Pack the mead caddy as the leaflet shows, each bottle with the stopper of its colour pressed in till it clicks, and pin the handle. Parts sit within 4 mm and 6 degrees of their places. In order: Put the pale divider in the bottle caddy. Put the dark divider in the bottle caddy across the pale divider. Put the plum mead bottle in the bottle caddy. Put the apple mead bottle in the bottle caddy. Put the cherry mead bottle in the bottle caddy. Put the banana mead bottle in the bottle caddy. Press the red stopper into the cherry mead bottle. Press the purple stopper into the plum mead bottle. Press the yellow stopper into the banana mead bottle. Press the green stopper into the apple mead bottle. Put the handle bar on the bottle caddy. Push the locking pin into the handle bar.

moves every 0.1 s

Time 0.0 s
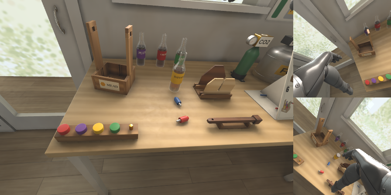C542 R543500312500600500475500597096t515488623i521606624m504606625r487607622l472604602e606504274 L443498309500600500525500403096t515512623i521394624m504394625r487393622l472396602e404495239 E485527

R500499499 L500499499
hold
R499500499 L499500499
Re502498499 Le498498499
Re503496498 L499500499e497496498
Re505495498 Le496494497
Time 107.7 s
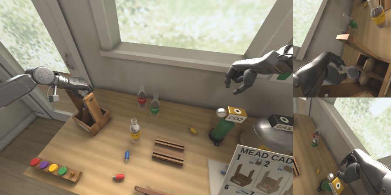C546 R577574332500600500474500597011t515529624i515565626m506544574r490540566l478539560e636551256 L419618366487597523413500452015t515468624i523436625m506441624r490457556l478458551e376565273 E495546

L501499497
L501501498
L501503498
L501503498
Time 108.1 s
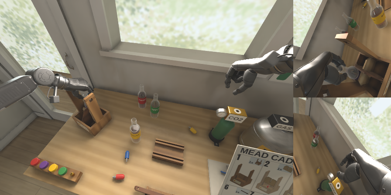C546 R577574332500600500474500597011t515529624i515565626m506544574r490540566l478539560e636551256 L420619366487597523413500451015t515468624i523436625m506441623r490457556l478458551e376565273 E495546

hold
Lm501503498
hold
hold
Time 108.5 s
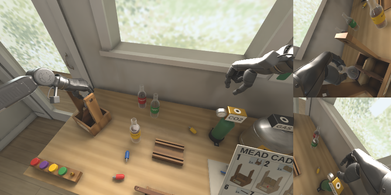C546 R577574332500600500474500597011t515529624i515565626m506544574r490540566l478539560e636551256 L420619366487597523413500451015t515468624i523436625m507441623r490457556l478458551e376565273 E495546

L500496499
L500493499
L501493499
L501494498
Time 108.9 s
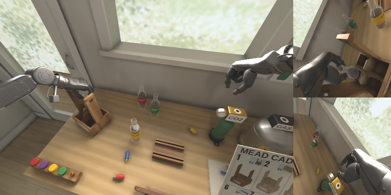C546 R577574332500600500474500597011t515529624i515565626m506544574r490540566l478539560e636551256 L420618365487597522412500452015t516468624i524436625m507441623r490457556l478458551e376565273 E495546

hold
L500497497
L501498497
hold
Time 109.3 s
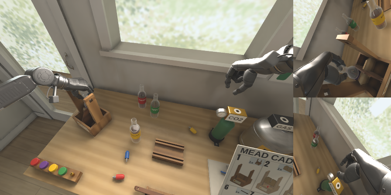C546 R577574332500600500474500597011t515529624i515565626m506544574r490540566l478539560e636551256 L420618365487597523413500451015t516468624i524436625m507441623r490457556l478458551e376565273 E495546

hold
L502499497t501482493m500503499
L502501497
L501504497
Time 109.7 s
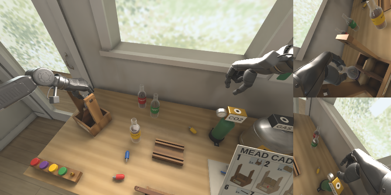C546 R577574332500600500474500597011t515529624i515565626m506544574r490540566l478539560e636551256 L420618365488597523413500451015t515468624i523436625m507441623r490457556l478458551e376565273 E495546

hold
hold
hold
L501501498t502486496i498511497m500502500
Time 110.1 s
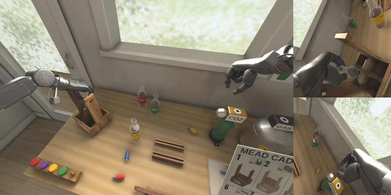C546 R577574332500600500474500597011t515529624i515565626m506544574r490540566l478539560e636551256 L420619365488597523413500451015t515468624i523436625m507441623r490457556l478458551e376565272 E495546

Lt501495499i499504499m500501500
Lt500501500i500499500m500499500
Lt500501500i500499500m500498500
Lt500501500i500498500m500497500
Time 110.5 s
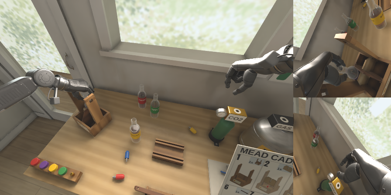C546 R577574332500600500474500597011t515529624i515565626m506544574r490540566l478539560e636551256 L420619365488597523413500451019t514471624i523435625m507439624r490457556l478458551e376566273 E495546

Lt500501500i500497500m500497500
Lt500504500i500496500m500494500r500501501l500501501
L500499499t501505500m500493501r500501502
Lr500501505l501502505
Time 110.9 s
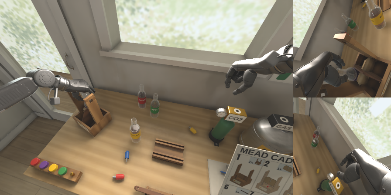C546 R577574332500600500474500597011t515529624i515565626m506544574r490540566l478539560e636551257 L420619364488597523412500452029t515475624i523431625m507432624r490458557l478459552e376566273 E495546

Lm500497501r500501504l501501504
L499497500t500502500i501498500m500498501r500501507l501501506
L500486500m500498501
L502474500t500503500i500497500m500497500r500501504l500501503
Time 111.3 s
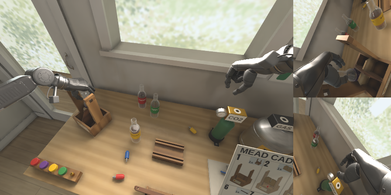C546 R577574332500600500474500597011t515529624i515565626m506544574r490540566l478539560e636551256 L420618365488597523412500452033t515477624i524429625m507430625r490459564l479461558e376565273 E495546

L514465500499499499500t500506500i500494500m500493500
L528462500498498499500r500500501l500500501
L539462501497497498500e511482519
L544465502497496498500
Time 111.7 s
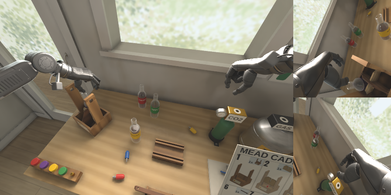C546 R577574333500600500474500597011t515529624i515565626m506544574r490540566l478539560e636552257 L432602365489597519414500449045t515483624i524423625m507423625r490460566l479461560e378560277 E495546

L547469503497496498500
L550475502497496498500
L552483502497496497500
L554491502497496497500e526490527
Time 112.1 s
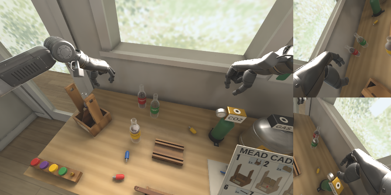C546 R577574332500600500474500597011t515529624i515565626m506544574r490540566l478539560e636551256 L453593366491599514417501444045t515483624i524423625m507423625r490460566l479461560e386555287 E495546

Re500501500 L555500502496496497500
L555506502496495497500
L555509503497495497500
L553513502497496497500
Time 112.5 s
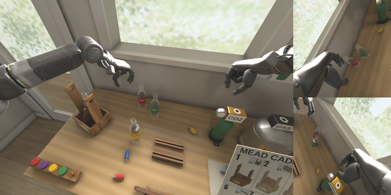C546 R577574332500600500474500597011t515529624i515565626m506544574r490540566l478539560e636551256 L476596367494599508421500439045t515483624i524423625m507423625r490460566l479461560e398553298 E495546

L553512502497496497500
L554511502497496497500
L553511502497495497500
L553512502497495497500
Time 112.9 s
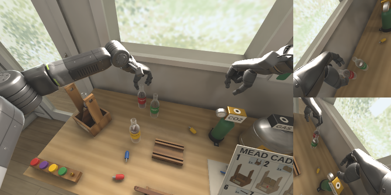C546 R577574332500600500474500597011t515529624i515565626m506544574r490540566l478539560e635551256 L498601368497600503425500434045t515483624i524423625m507423625r490460566l479461560e414556306 E495546

L548516501498496497500
L540518501498497498500e534507508
L523519500
L509516500500499499500
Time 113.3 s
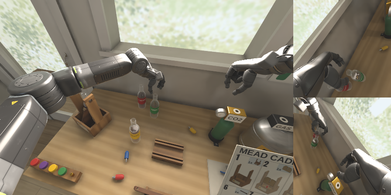C546 R576574332500600500474500597011t515529624i515565626m506544574r490540566l478539560e635551256 L512609369499600500428499431045t515483624i524423625m507423625r490460566l479461560e428559310 E495546

L500510499
L499503499
hold
hold
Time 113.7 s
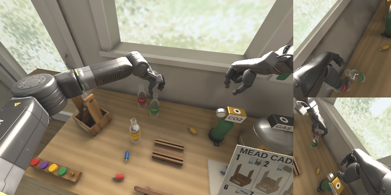C546 R576574332500600500474500597011t515529624i515565626m506544574r490540566l478539560e635551256 L513611369500600500428500431045t515483624i524423625m507423625r490460566l479461560e428561310 E495546

hold
hold
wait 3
L498499498
hold
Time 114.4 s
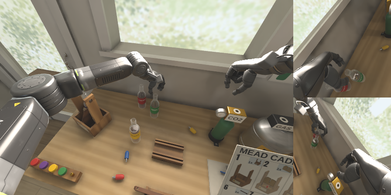C546 R576574332500600500474500597011t515529624i515565626m506544574r490540566l478539560e635551256 L512611369500600500428500431045t515483624i524423625m507423625r490460566l479461560e428561310 E495546

L498499499
hold
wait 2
L499510498
L499522498t500498500i500502500m500503500
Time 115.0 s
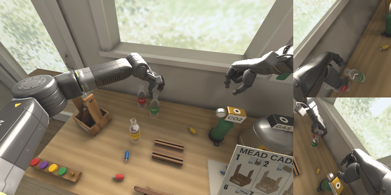C546 R576574332500600500474500597011t515529624i515565626m506544574r490540566l478539560e635551256 L512614369500600500428500431045t515483624i524423625m507423625r490460566l479461560e428561310 E495546

L499526498t500495500
L500519499t500499500
L500510499t500494500i499503500m500503500r500500499l500500499
Lt500501500i500501500m499500500r499500500l501500500
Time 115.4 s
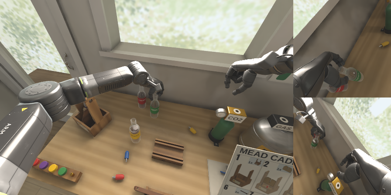C546 R576574332500600500474500597011t515529624i515565626m506544574r490540566l478539560e635551256 L512621369500600500428500431039t515479624i524425625m507426625r490460566l479461559e429566309 E495546

Lm500499500r500500501
Lt500499500i500503500m500503500r500500501
Lt500492500i500508500m500509500
Lt500489500i500512500m500512500
Lt500490500i500508500m500507500
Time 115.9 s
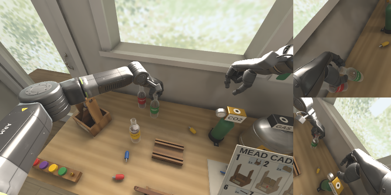C546 R576574332500600500474500597011t515529624i515565626m506544574r490540566l478539560e635551256 L512621369500600500428500431024t515473624i524434626m506434625r490460566l479461560e429566309 E495546

Lt500496499i500502499m500502499r500500499
Lt501490497i499503498m500503498r500500497l500500498
Lt502483494i499508497m499507496l500500497
Lt502483494m499508496r500500497
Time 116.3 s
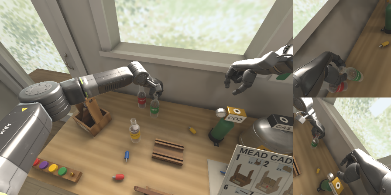C546 R576574332500600500474500597011t515529624i515565626m506544574r490540566l478539560e635551256 L512621369500600500428500431018t515469623i524436625m506436624r490460564l479461558e429566309 E495546

Lt501483494i498511497m500510496r500500497l501500497
Lt501484495i498511497m500509497r500500497
Lr500500497l501499498
Lr500500497l500500498
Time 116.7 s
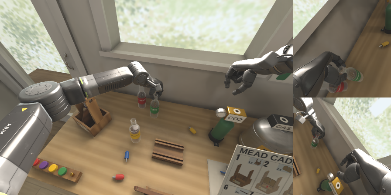C546 R576574332500600500474500597011t515529624i515565626m506544574r490540566l478539560e635551256 L512621369500600500428500431017t515469623i524437625m506438624r490460561l479460555e429566309 E495546

hold
Lt502482494r500499497l500500498
L499490499
L499475499
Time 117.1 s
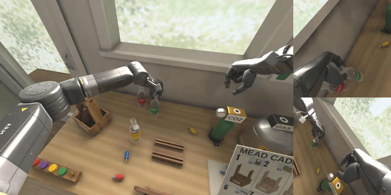C546 R576574332500600500474500597011t515529624i515565626m506544574r490540566l478539560e635551256 L512620369500600500428500431017t515469624i524437625m506438624r490459557l479460552e429566309 E495546

L499459499r499499499l500499499e499476503
L499448498
L498443498
L497441499t501482494r500498499l500499499
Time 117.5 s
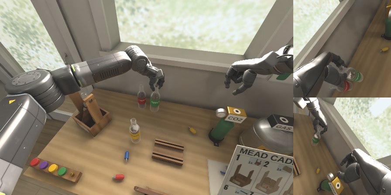C546 R576574332500600500474500597011t515529624i515565626m506544574r490540566l478539560e635551256 L512605368500600500428500431017t515469624i524437625m506438624r490459557l478459551e427556310 E495546

L489445501
L477450502500499500500e488474496
L463462504500498500500
L451477505500498500500
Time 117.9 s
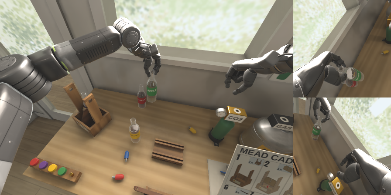C546 R576574332500600500474500597011t515529624i515565626m506544574r490540566l478539560e635551256 L504582370500600500429500430017t514469623i524437625m506437625r490457556l478458551e422546308 E495546

L445489506500498500500
L443496507500498500500
L444498507500497500500e469502487
L444498507e471500486
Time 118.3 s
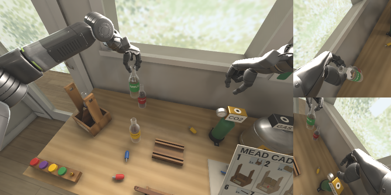C546 R576574332500600500474500597011t515529624i515565626m506544574r490540566l478539560e636551256 L482580373500600500431501427017t514469623i524437625m506437625r490457556l478458551e409547303 E495546

Re500499499 L444497506500498500500
L443499504499498501500
L443495501500497500500
L443500494499497500500
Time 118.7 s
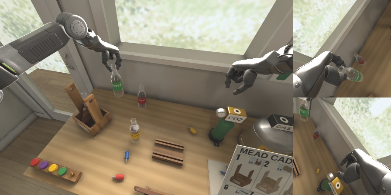C546 R577574332500600500474500597011t515529624i515565626m506544574r490540566l478539560e636551256 L459581375500600500434500425017t514469623i524437625m506437625r490457556l478458551e397548296 E495546

L446498486500498500500
L448498478500498501500
L452497470
L457498463500498500500
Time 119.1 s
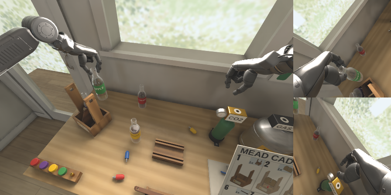C546 R577574332500600500474500597011t515529624i515565626m506544574r490540566l478539560e636551256 L441581369500600500436500423017t514469623i524437625m506437625r490457556l478458551e384550285 E495546

L460498458
L463498456499498500500t503482494m500508497
L468499459
L474500464499499500500e479500461
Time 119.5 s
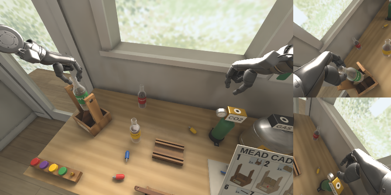C546 R577574333500600500474500597011t515529624i515565626m506544574r490540566l478539560e636551256 L423581351500600500438500422017t514469623i524437625m506437625r490457556l478458551e372552267 E495546

L488502480500499500500e490499478
L508504504e502499505
L522505521
L524504526
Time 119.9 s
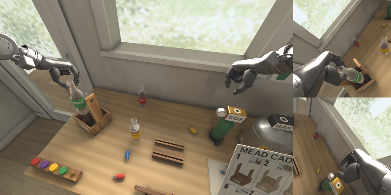C546 R577574333500600500474500597011t515529624i515565626m506544574r490540566l478539560e636551257 L424583350500600500438500421017t514469623i524437625m506437625r490457556l478458551e371552267 E495546

L519503521
L515502516
L511500511
L508499507
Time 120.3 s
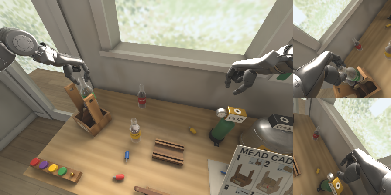C546 R577574332500600500474500597011t515529624i515565626m506544574r490540566l478539560e636551256 L430584357500600500438500421017t514469623i524437625m506437625r490457556l478458551e375553274 E495546

L505499503
hold
hold
hold
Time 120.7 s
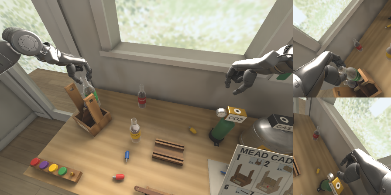C546 R577574332500600500474500597011t515529624i515565626m506544574r490540566l478539560e636551256 L432585359500600500439500421017t514469623i524437625m506437625r490457556l478458551e376553276 E495546

hold
hold
hold
hold
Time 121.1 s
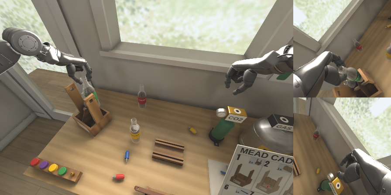C546 R577574332500600500474500597011t515529624i515565626m506544574r490540566l478539560e636551256 L432585358500600500439500421017t514469623i524437625m506437625r490457556l478458551e376553275 E495546

hold
Lt504482494
L500498499
hold
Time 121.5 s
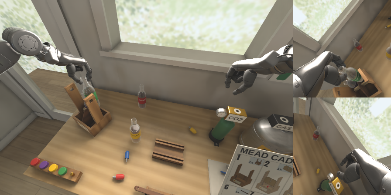C546 R577574332500600500474500597011t515529624i515565626m506544574r490540566l478539560e636551256 L432585358500600500439500421017t515469624i524437625m506437625r490457556l478458551e376553275 E495546

hold
L502505498
L503514497500499499500
L501521498
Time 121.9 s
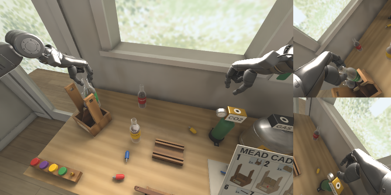C546 R577574332500600500474500597011t515529624i515565626m506544574r490540566l478539560e636551256 L432587358500600500439500421017t515469624i524437625m506438625r490457556l478458551e376554275 E495546

L498523500
L497525501
L497526501e499507498
L498526500
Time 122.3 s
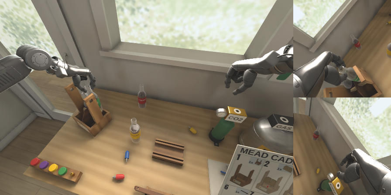C546 R577574332500600500474500597011t515529624i515565626m506544574r490540566l478539560e636551256 L432599359500600500439500421017t516469624i524437625m506438625r490457556l478458551e376558274 E495546

L499524499
L500520498
L500512499
L500505499t501482494
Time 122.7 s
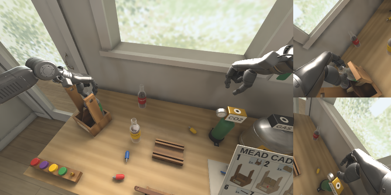C546 R577574332500600500474500597011t515529624i515565626m506544574r490540566l478539560e636551256 L432607359500600500439500421017t516469624i524437625m506438625r490457556l478458551e376561274 E495546

hold
hold
hold
L500501498
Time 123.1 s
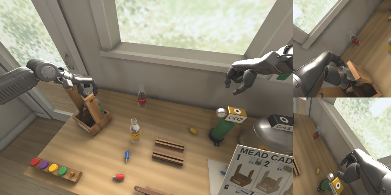C546 R577574332500600500474500597011t515529624i515565626m506544574r490540566l478539560e636551256 L432608359500600500439500421017t515469624i524437625m506437625r490457556l478458551e376561274 E495546

L500506498
L501509498
L501508498
L502508498500500501500
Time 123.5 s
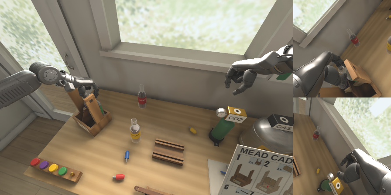C546 R577574332500600500474500597011t515529624i515565626m506544574r490540566l478539560e636551256 L432612359501600500439500421017t515469624i524437625m506437625r490457556l478458551e376563274 E495546

L501508498
L501508498
L501508498
L501508498501499500500
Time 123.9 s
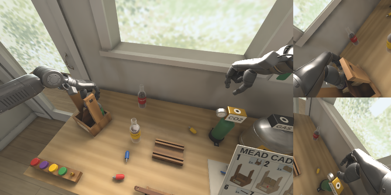C546 R577574332500600500474500597011t515529624i515565626m506544574r490540566l478539560e636551256 L432616358500600500439499421017t515469624i524437625m506437625r490457556l478458551e376564274 E495546

L500506499
hold
L500499499
hold
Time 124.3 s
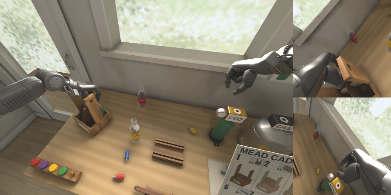C546 R577574332500600500474500597011t515529624i515565626m506544574r490540566l478539560e636551256 L432618358500600500440500420017t515469624i524437625m506437625r490457556l478458551e376565274 E495546

hold
hold
L499500499t501491498i499505499m500504499
Lt500499500i500501500m500501500
